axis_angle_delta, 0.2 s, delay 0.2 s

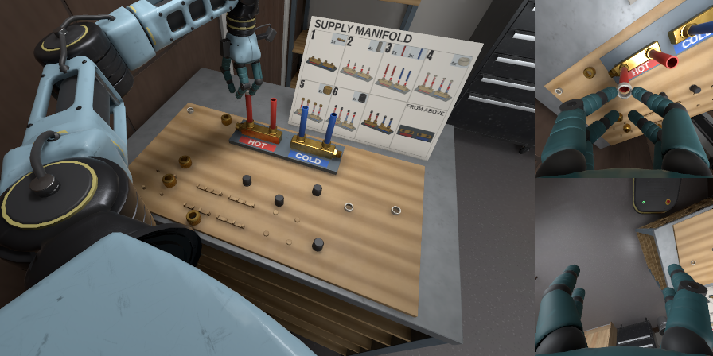R 447 -320 360, 0 0 -100, 0 100 0, 112, tips 19 -66 131, 19 66 131, -19 66 131, -19 -66 131. L 468 485 185, -8 2 -100, -17 -99 0, 18, tips 18 18 131, 19 -16 130, -19 -14 129, -19 14 129. Base. Head 44 53. Camera 107 52 562, 43 42 -80, 69 -72 0

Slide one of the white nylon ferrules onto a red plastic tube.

right position: 0.0 0.0 0.0; thumb: 0.0 0.0 0.0; index: 0.0 0.0 0.0; middle: 0.0 0.0 0.0; ring: 0.0 0.0 0.0
left position: 0.0 0.0 -1.2; gripper: 0.3; thumb: 0.0 -0.2 0.0; index: 0.0 0.2 -0.1; middle: 0.0 0.0 0.0; ring: 0.0 0.0 0.0
base: 0.0 0.0 0.0
